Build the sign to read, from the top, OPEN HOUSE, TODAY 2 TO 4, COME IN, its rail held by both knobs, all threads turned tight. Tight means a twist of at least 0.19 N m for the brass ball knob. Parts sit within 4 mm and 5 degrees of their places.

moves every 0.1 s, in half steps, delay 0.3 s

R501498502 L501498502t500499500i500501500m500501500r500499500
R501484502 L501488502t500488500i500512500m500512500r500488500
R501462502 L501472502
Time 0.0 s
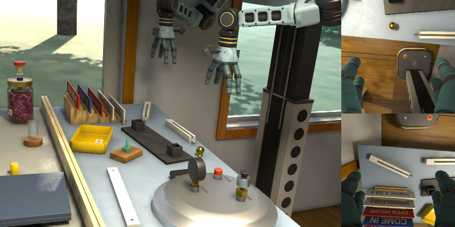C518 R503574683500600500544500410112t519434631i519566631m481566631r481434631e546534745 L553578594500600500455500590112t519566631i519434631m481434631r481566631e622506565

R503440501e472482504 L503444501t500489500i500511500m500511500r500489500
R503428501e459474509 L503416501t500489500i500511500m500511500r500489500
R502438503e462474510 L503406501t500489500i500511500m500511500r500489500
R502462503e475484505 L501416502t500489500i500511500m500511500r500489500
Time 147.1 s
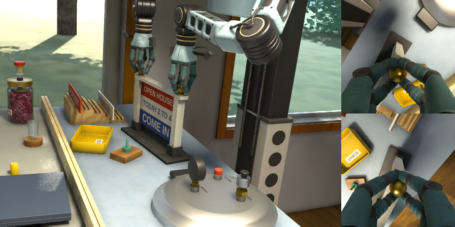C518 R483577628500600500566500575000t519493632i519507632m481508632r481493632e479491698 L518577571500600500444500417000t518507631i519492631m481493631r481508632e558528506

R503498501501640502500r500507497 L504498500500634500500
R503498501501640502500 L504498500500634500500
R503498501501642502500 L502498499500634500500e472460488
R503500501498642501500 L502498499500634500500
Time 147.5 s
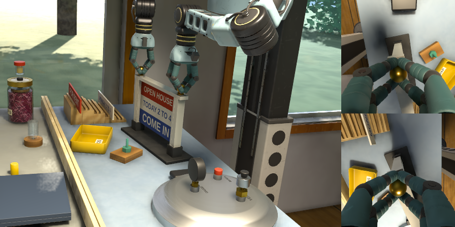C518 R483577628500600500600500509000t519494631i519506632m481507631r481494631e480494699 L518577571500600500403500476000t519506631i519493631m481494631r481507631e554522503

R503500501498642501500 L502498499500634500500
R503500501498642501500 L503498501500634500500
R503500501500640500500 L503498501500634500500
R502498499500640500500e504510502 L503498501500634500500
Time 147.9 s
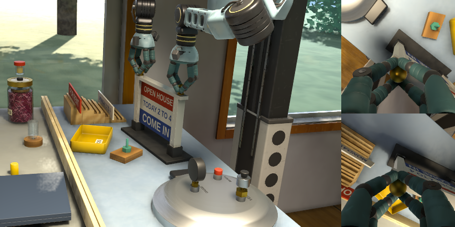C518 R483577628500600501577500437000t519494631i519506632m481507631r481494631e481496700 L518577570500600500412500547000t519506631i519493631m481494631r481507631e550517502

R502498499500640500500 L502498499500634500500
R503498501500642500500 L502498499500634500500
R503500501501642502500 L503498501500634500500
R503500501499642503500 L503500501500634500500
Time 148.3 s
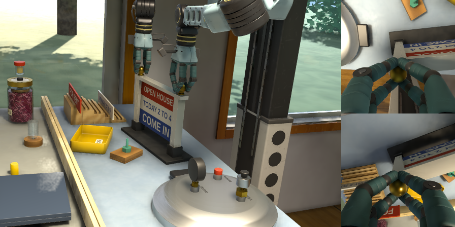C518 R483577628500600500511500401000t519494631i519506632m481507631r481494631e482498701 L518577570500600500467500594000t519506631i519493631m481494631r481507631e546511501

R503498501499640503500e505510501 L503500501500634500500
R503498501498640501500 L502498499500634500500e478460501
R503498501500640500500 L502498499500634500500
R503500501500642500500 L502498499500634500500
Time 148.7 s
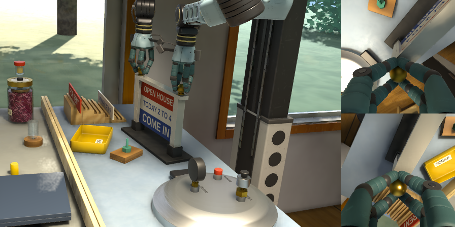C518 R483577628500600501438500422000t519494631i519506632m481507631r481494631e483500701 L518577571500600500539500592000t519506631i519493631m481494631r481507631e543506500

R503500501500642500500 L503500501500632500500
R503500501499642503500 L503500501500632500500
R503498501501640502500 L504498500500634500500
R503498501501640502500e504512500 L503498501500634500500
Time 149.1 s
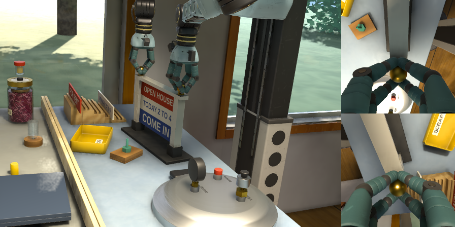C518 R483577628500600501401500488000t519494631i519506632m481507631r481494631e484502702 L517577570500600500591500542000t519506631i519493631m481494631r481507631e539500501

R502498499500638500500 L502498499500632500500
R502498499498624501500 L502500499500616500500
R502500499498602501500 L503500501500596500500
R504498500501568502500 L503498501500564500500
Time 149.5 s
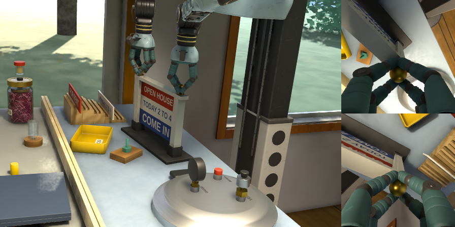C518 R483577629500600501420500561000t519494631i519506632m481507631r481494631e486504702 L518577571499600500595501470000t519506631i519493631m481494631r481507631e536495501

hold
hold
R502498499500504500500
hold
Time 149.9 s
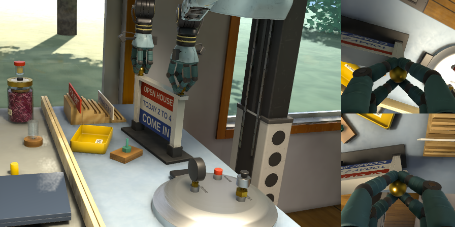C518 R483577628500600500462500593000t519494631i519506632m481507631r481494631e487506703 L517577571499600500569501428000t519506631i519493631m481494631r481507631e534491502

hold
R503498501500492500500i500492496 L504500500500494500500i500507497r500493497
R503498501500482500500t499502499i500496498m500496498r500503498 L504500500500484500500t500499499i500504498m500503498r500497498
R503498501500458500500t499496499i500504499m500503499r500496499 L502498499500460500500t500505499i500497499m500496499r500503499
R503498501500434500500t499492500i500509500m500508500r500492500e492488498 L502498499500436500500t500509500i500492500m500492500r500508500
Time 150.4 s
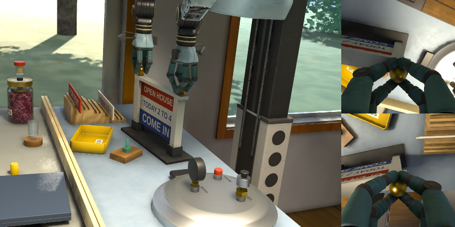C518 R483577628500600501466500594000t519494631i519506632m481507631r481494631e487506703 L517577571500600500567501426000t519506631i519493631m481494631r481507631e534490503

R502498499500404500500t500492500i500509499m500509500r500491500 L502498499500408500500t500508500m500492500r500509500
R504498500500380500500t500493500i500508499r500492500 L503498498500386500500t500507501i500492501m500493501r500509501
R504500500500364500500i500503500m500503500r500496500 L503500501500372500500i500497500m500497500r500505500
R503500501500358500500t500499500r500499500 L503500501500366500500t500501500r500501500
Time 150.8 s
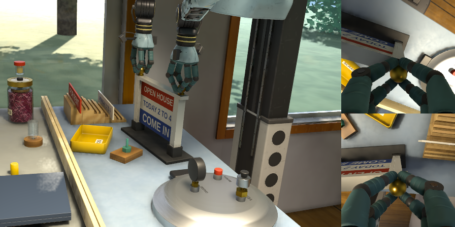C518 R483577628500600500449500586002t519490631i519509631m481509631r481491631e487506703 L517577571500600500579500438003t519510630i519491630m481491630r481509630e535492502

R502500499500356500500t500501500r500501500e490486494 L502500499500362500500t500499500r500499500
R502500499502354499500 L502500499500362500500
R502498499502354499500 L502500499500362500500
R502498499502354499500 L503500498500362500500e519528496
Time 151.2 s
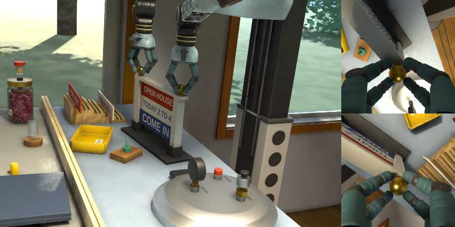C518 R483577628500600500406500533016t519484631i519515631m481515631r481484631e485504702 L518577571500600500600500499016t519516631i519485631m481485631r481516631e537497501

R503498501500354500500 L504500500500362500500
R503500501500354500500 L503500501500362500500
R503500501500354500500e491482496 L503498501500360500500
R503500501502354499500 L503500501498360501500
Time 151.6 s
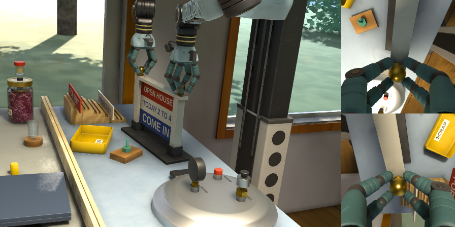C518 R483577628500600501411500455014t519485631i519515631m481515631r481485631e484502702 L517577570500600500573500568014t519515631i519485631m481485631r481515631e541502500

R502498499502354499500 L502500499498362501500
R502498499502354499500 L502500499500362500500
R502498499500354500500 L502500499500362500500
R502498499500354500500 L503498501500362500500
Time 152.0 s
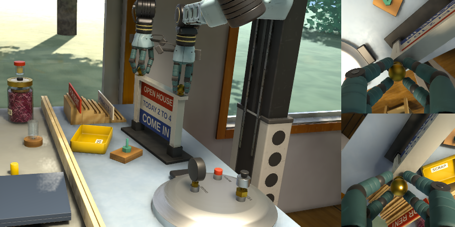C518 R483577629499600500470500405014t519485631i519515631m481515631r481485631e483499701 L518577571500600500505500600014t519515631i519485631m481485631r481515631e544507500

R503498501500354500500e492484493 L503500501500362500500
R503498501502354499500 L503500501498362501500
R503500501502354499500 L502500499500362500500
R502500499502354499500 L502500499500362500500
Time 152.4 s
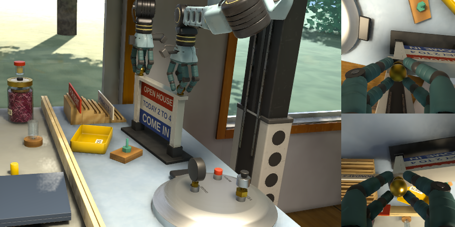C518 R483577628500600500548500412014t519485631i519515631m481515631r481485631e482497701 L518577571500600501435500576014t519515631i519485631m481485631r481515631e548513501

R502500499500354500500 L502498499500360500500
R502498499500354500500e491484492 L503500501500360500500
R503498501500354500500 L503500501500362500500
R503498501500354500500 L503500501500362500500
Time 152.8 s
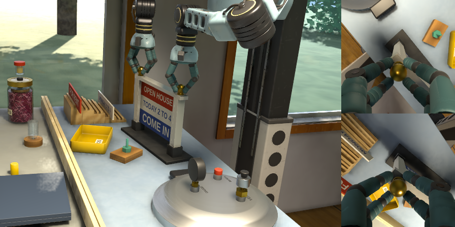C518 R483577629500600501597500474014t519485631i519515631m481515631r481485631e481495700 L518577571500600501400500510014t519515631i519485631m481485631r481515631e552519502

R503498501500354500500 L503498501500362500500
R503500501500358500500 L502498499500364500500e524530518
R502498499500374500500 L502500499500378500500
R502498499500396500500 L503500501500400500500
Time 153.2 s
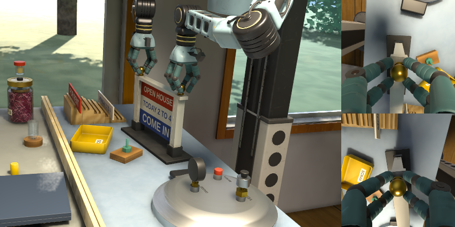C518 R483577628500600500586500552014t519485631i519515631m481515631r481485631e479493699 L518577571500600501422500438014t519515631i519485631m481485631r481515631e556525504

R502498499500430500500 L502500499500434500500
hold
hold
hold
